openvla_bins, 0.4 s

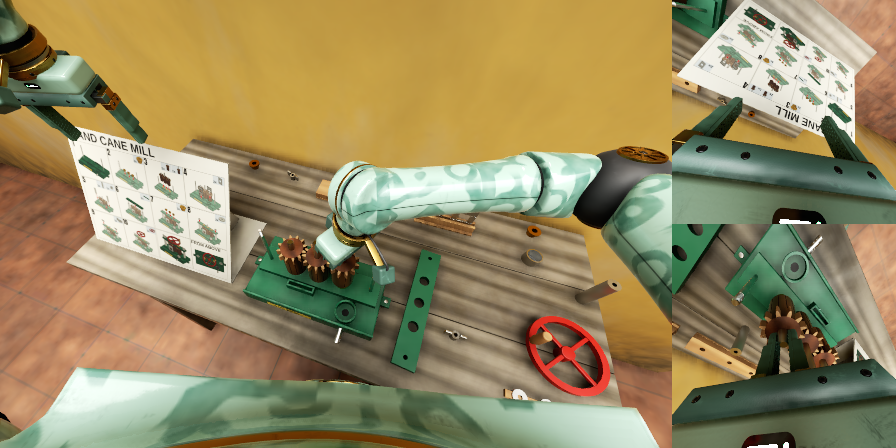R 13 61 508, -11 46 88, -75 54 -37, 13. L -398 -156 450, 0 44 90, -100 -5 3, 110. Base. Camera 622, 0 -57 -82

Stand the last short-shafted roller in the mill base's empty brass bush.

128 135 137 128 128 128 0 128 128 128 128 128 128 255 128 128 128
